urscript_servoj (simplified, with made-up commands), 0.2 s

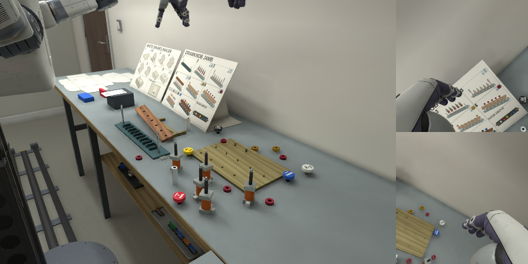R joints 15 110 12 98 110 -77 12, 449 -473 508, -1 4 -100, 100 1 -1, 96, tips 15 -12 123, 21 106 124, 4 106 125, -13 107 122, -28 104 102. L joints 104 23 -77 97 70 -96 70, 566 32 433, 0 0 -100, -100 0 0, 96, tips 15 12 123, 21 -106 124, 4 -106 125, -13 -107 122, -28 -104 102. Torso joints 808. Base. Camera 148 -1027 509, 40 81 -42, 90 -44 -1
right: servoj([0.2642, 1.9247, 0.2035, 1.7067, 1.9185, -1.3354, 0.2123])
right: rq_move(0)
right: set_thumb([0.015, -0.012, 0.123])
right: set_index([0.021, 0.106, 0.124])
right: set_middle([0.004, 0.106, 0.125])
right: set_ring([-0.013, 0.107, 0.122])
right: set_little([-0.028, 0.104, 0.102])
left: servoj([1.8163, 0.4045, -1.3367, 1.6968, 1.2149, -1.6799, 1.2299])
left: rq_move(0)
left: set_thumb([0.015, 0.012, 0.123])
left: set_index([0.021, -0.106, 0.124])
left: set_middle([0.004, -0.106, 0.125])
left: set_ring([-0.013, -0.107, 0.122])
left: set_little([-0.028, -0.104, 0.102])
set_torso([0.808])
set_base([0.000, 0.000, 0.0000])

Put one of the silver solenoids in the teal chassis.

right: servoj([0.3558, 1.8818, 0.0799, 1.6776, 1.9348, -1.3259, 0.1418])
left: servoj([1.8179, 0.4032, -1.3362, 1.6953, 1.2157, -1.6811, 1.2293])
set_torso([0.807])
set_base([0.000, 0.000, 0.0003])
